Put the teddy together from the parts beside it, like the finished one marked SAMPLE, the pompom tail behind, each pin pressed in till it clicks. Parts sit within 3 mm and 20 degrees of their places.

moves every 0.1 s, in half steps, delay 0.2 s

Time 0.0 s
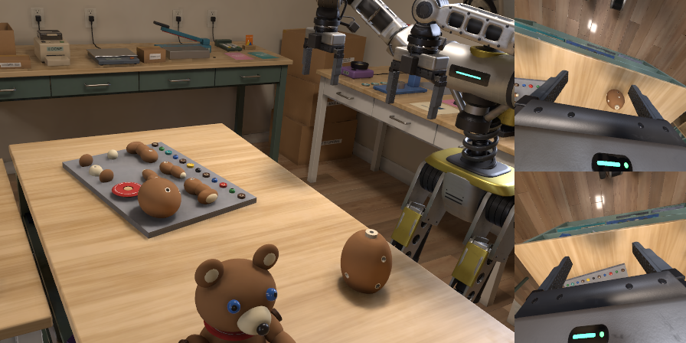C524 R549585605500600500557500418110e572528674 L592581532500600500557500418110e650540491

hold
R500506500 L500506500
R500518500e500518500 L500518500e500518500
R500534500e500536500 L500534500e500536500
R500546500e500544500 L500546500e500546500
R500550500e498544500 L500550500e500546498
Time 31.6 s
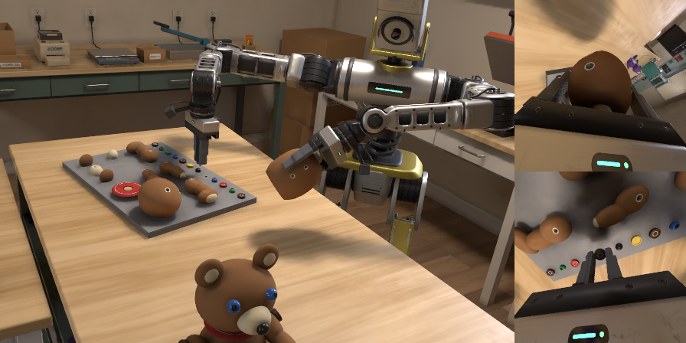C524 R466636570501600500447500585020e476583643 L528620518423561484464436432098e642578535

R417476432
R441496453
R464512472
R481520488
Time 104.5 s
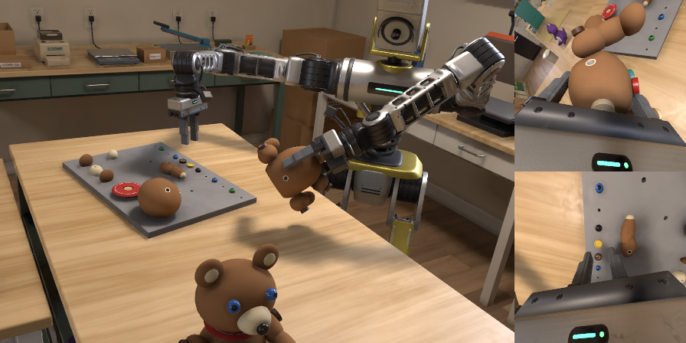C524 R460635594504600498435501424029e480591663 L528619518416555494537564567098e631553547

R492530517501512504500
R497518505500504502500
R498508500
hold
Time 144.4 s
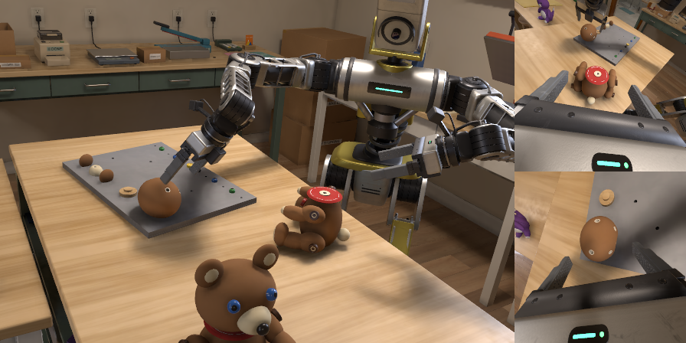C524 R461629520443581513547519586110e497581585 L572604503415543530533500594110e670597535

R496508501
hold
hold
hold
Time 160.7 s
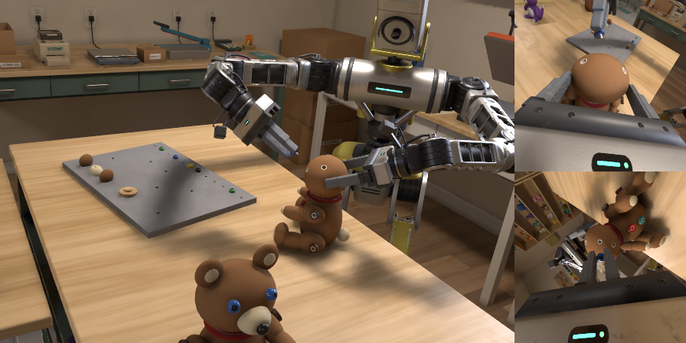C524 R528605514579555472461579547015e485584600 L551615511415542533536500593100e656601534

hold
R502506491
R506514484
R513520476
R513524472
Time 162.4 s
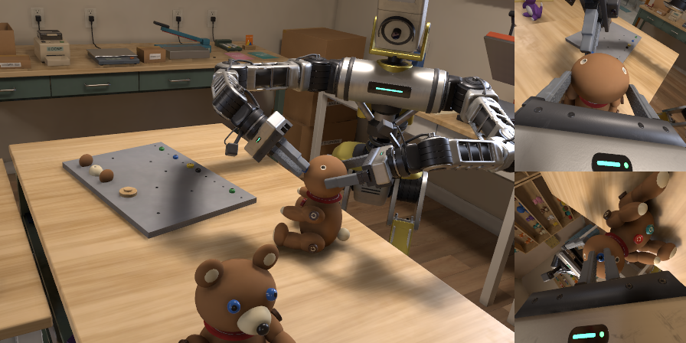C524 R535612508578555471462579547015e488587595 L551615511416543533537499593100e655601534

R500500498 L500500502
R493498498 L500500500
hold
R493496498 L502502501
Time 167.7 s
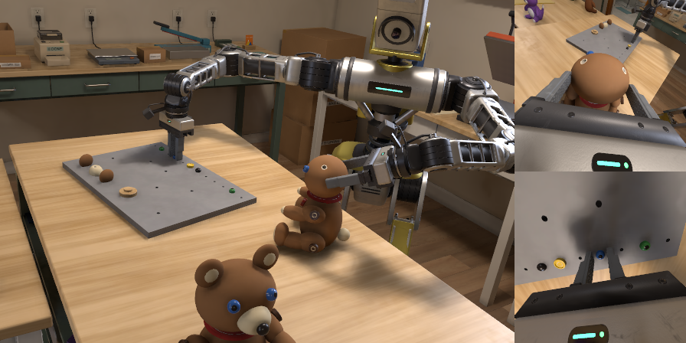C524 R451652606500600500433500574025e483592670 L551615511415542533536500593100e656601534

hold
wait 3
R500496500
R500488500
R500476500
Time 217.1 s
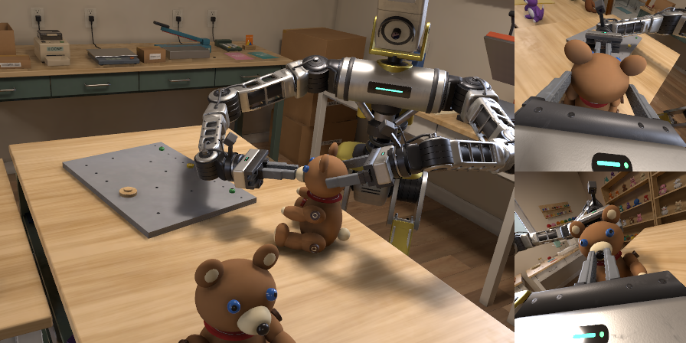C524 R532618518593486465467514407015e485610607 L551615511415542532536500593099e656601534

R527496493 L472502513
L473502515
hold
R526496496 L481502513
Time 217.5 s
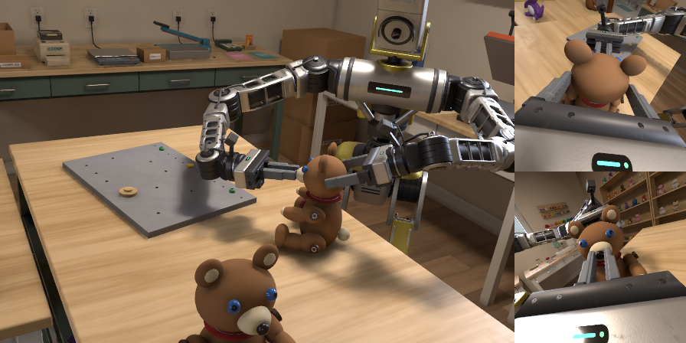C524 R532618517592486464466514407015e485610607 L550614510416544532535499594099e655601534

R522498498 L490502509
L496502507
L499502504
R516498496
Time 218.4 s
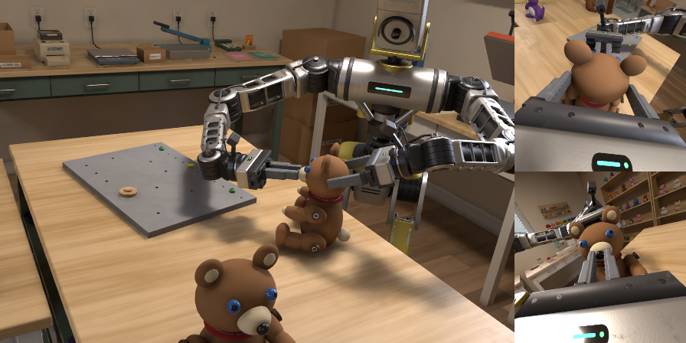C524 R533617517593486465467514407015e485610607 L552615510415542532535500594099e657601534

R506502500
R502502501
R499502502
R495502503
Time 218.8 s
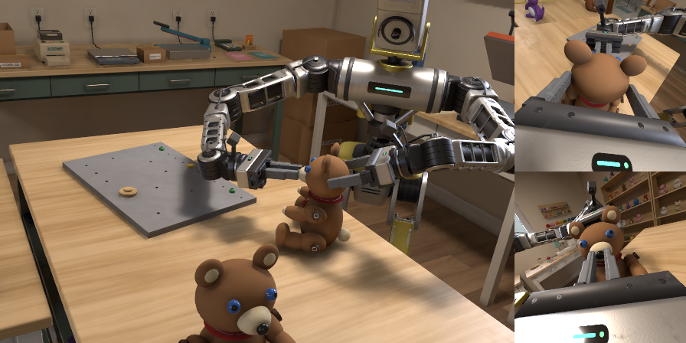C524 R533617517593486465467514407016e485610607 L552615510415542532536500593099e656601534

R493502504
R493502504
hold
L502502500
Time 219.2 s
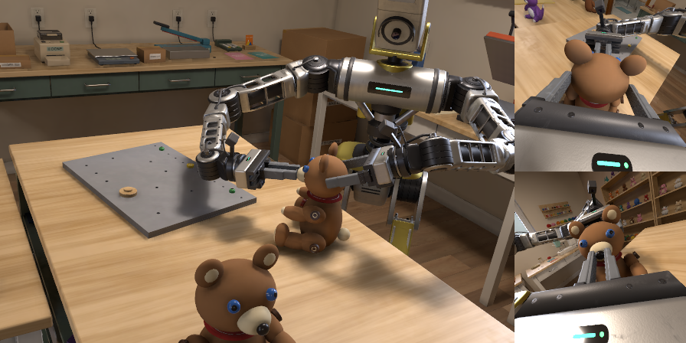C524 R533618518593486466467514406016e485610607 L551614511415542533536500593099e656602534

hold
hold
R494502500500500500510
hold
R498500500
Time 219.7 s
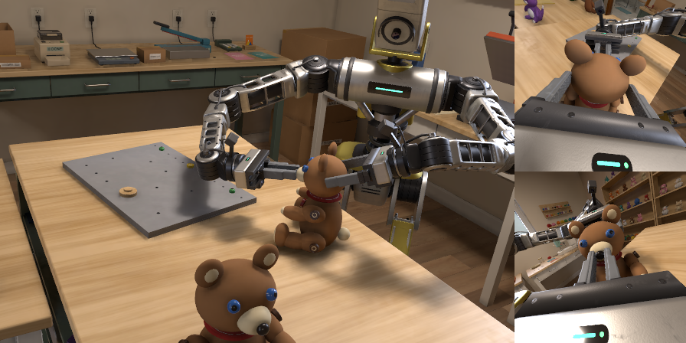C524 R532618518593486466467514406026e485610607 L551614511415542533536500593099e656602534

hold
hold
hold
R489502505
R474504511
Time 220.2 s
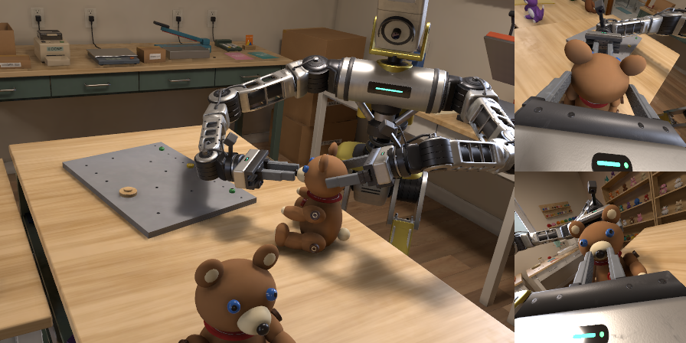C524 R532618518593486466468514406026e485610607 L551615511415542533536500593099e656602534

R455512518499502502500
R443522527496502509540
R446540538492502525540
R459552541488502536540e480478534 L500502500500502500511
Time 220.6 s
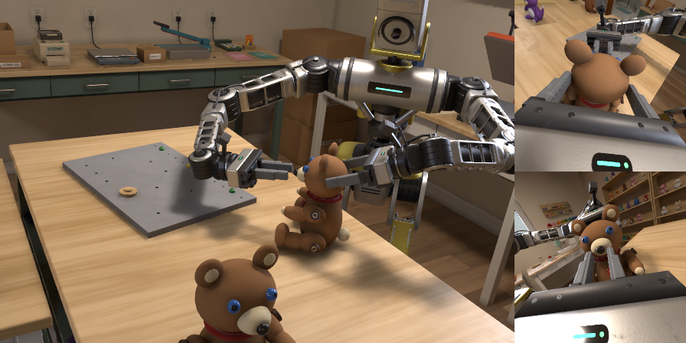C524 R525620521593487465466512407026e483609610 L551615511415542533536500593099e656602534

R478536528492500527540
R494512510497498511530 L500498500500500500500
hold
R500500500500500500500
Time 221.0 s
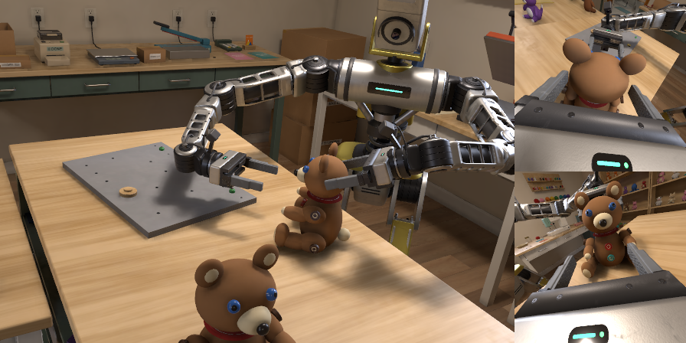C524 R518627528593503465465500406110e481606615 L551615511415542533537500593110e656602534

hold
hold
hold
L503498497
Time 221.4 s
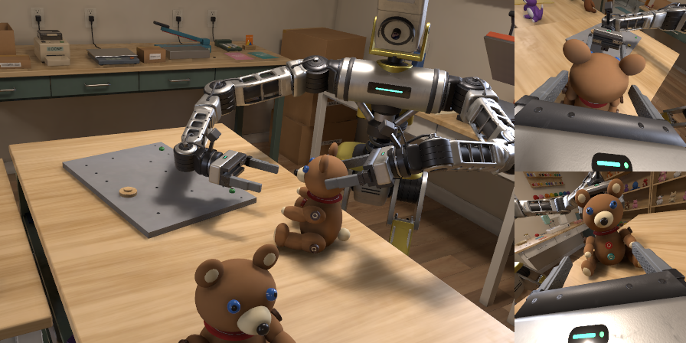C524 R518628528594503465465500406110e481606615 L551615511415542533536500593110e656602534

L511494495
L526484489
L542472485
L555462480
L562454476
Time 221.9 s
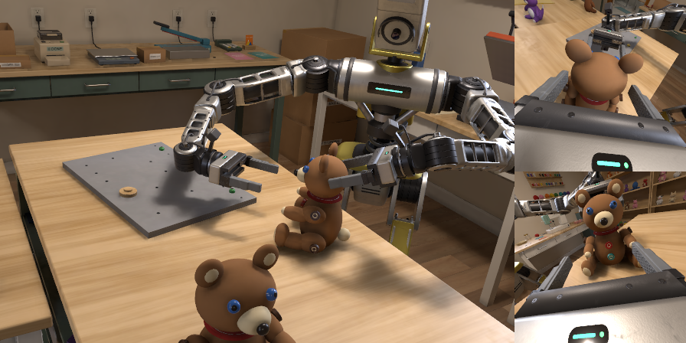C524 R518628528594503465465500406110e481606615 L555612509415542533536500593110e660600534

L566452475
L563452478
L547464484
L530476488
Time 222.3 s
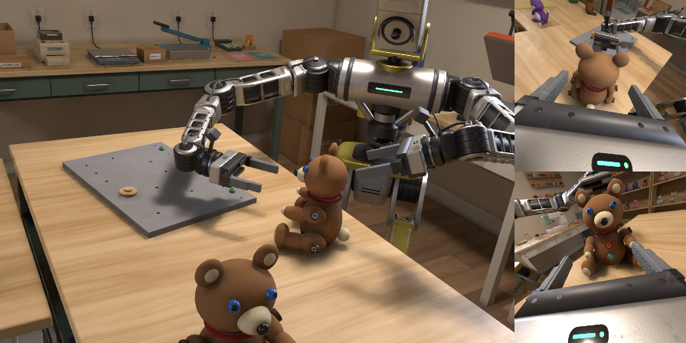C524 R518628528594503465465500406110e481606615 L569602504415542533536500593110e667596534

L515490494
hold
L500500500
hold
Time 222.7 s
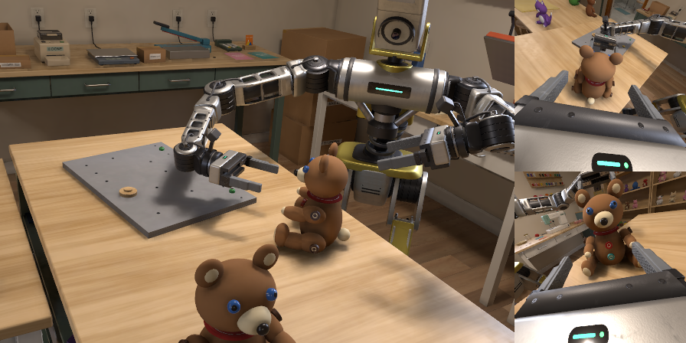C524 R518628528594503465465500406110e481606615 L574598502415542533536500593110e669594534

hold
R481490507
R462478514
R447470518
R443468521
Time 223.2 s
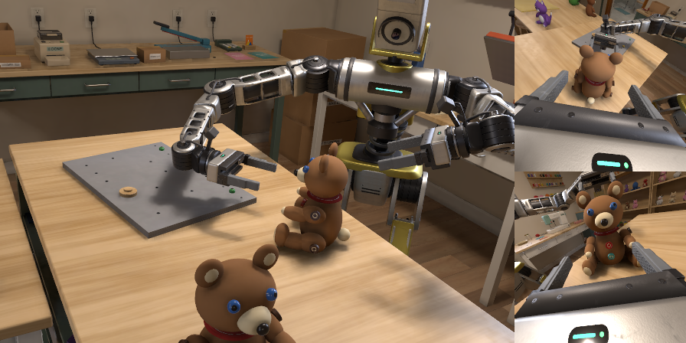C524 R512625530594503465465500406110e480605616 L574598502415542533536500593110e669594534

R445468520
R454474516
R475484508
hold
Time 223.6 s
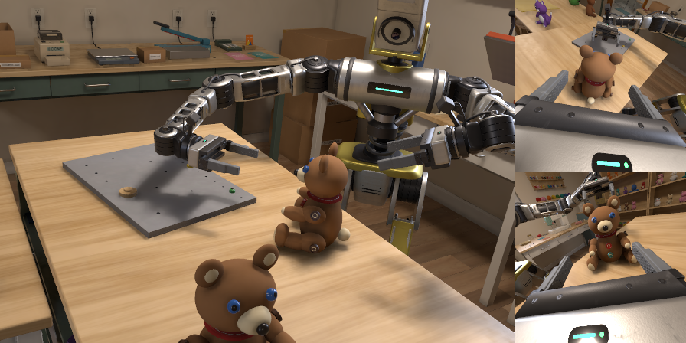C524 R502619534593504465465500406110e479603618 L574598502415542533536500593110e669594534

R500500500
hold
hold
hold
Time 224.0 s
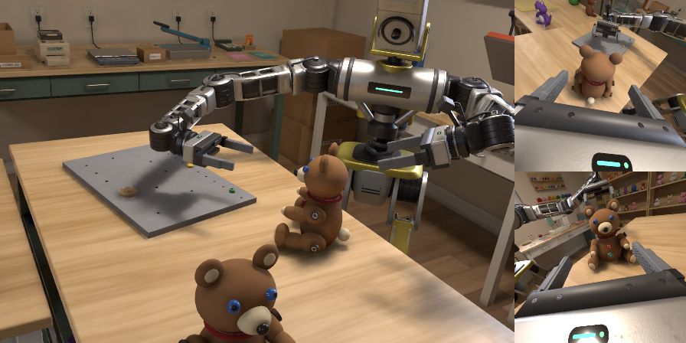C524 R501618534594503465465500406110e479602618 L574598502415542533536500593110e669594534

hold
hold
hold
hold
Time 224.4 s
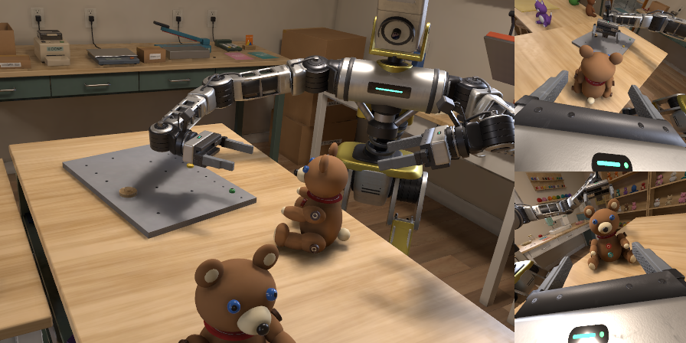C524 R501618534594503465465500406110e479603618 L574598502415542533536500593110e669594534

hold
hold
hold
hold
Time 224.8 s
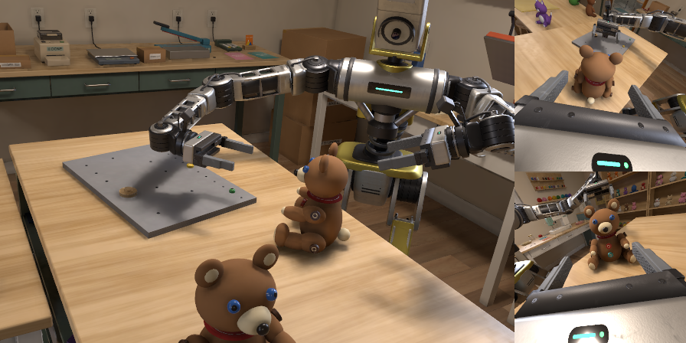C524 R501618534594503465465500406110e479603618 L574598502415542533536500593110e669594534

done
